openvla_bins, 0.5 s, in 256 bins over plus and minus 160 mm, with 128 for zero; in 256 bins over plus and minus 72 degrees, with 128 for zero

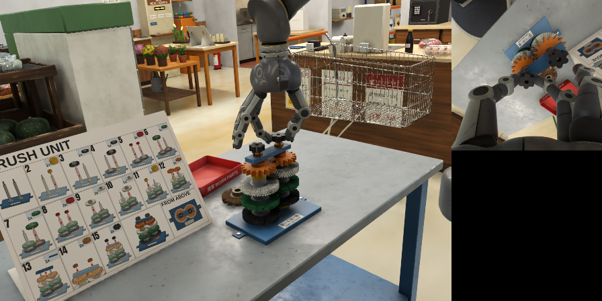R 122 -40 926, 9 93 35, -100 9 2, 26, tips 0 -26 176, 30 97 175, 0 23 178, -30 97 175. Base. Camera 1306, -9 -93 -35

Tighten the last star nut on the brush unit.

128 128 128 137 220 163 18 128 128 128 128 127 128 128 128 128 128 127 128 128 128 128
